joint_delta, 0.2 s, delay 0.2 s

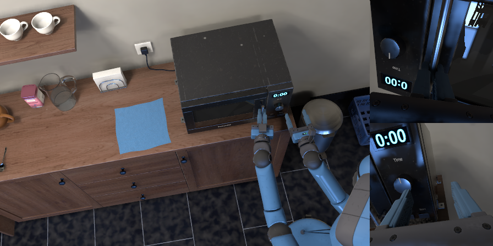R joints 13 -16 141 -44 -44 -146, 455 -415 1000, 74 -67 0, -67 -74 1, 69. L joints -43 32 84 31 -30 -27, 581 -332 1025, 53 -85 0, 85 53 0, 12. Torso joints 543. Camera 230 422 2613, 34 -29 -89, -80 -59 -11

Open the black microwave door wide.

R496501499496498502500 L507494511509492494488
